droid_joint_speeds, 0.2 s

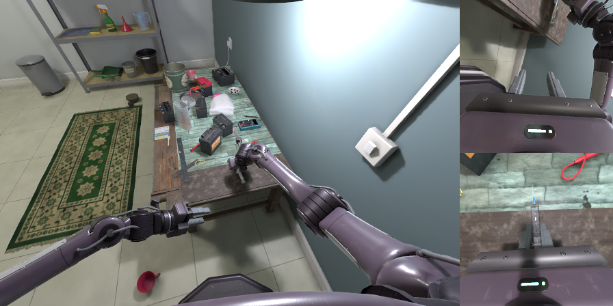R joints 43 7 -38 40 -29 -44 -133, 678 -107 16, 40 8 -91, 19 -98 0, 15. L joints 17 58 -57 113 -26 -1 -47, 398 55 125, 28 -78 -57, 29 -49 82, 42. Torso joints 460. Camera 133 -8 749, 66 -7 -75, -11 -99 0

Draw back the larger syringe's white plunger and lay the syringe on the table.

[0.01, -0.01, -0.01, -0.02, 0.01, 0.01, -0.01, 0.60, 0.00, 0.00, 0.00, 0.00, 0.00, 0.00, 0.00, 0.62, 0.000]
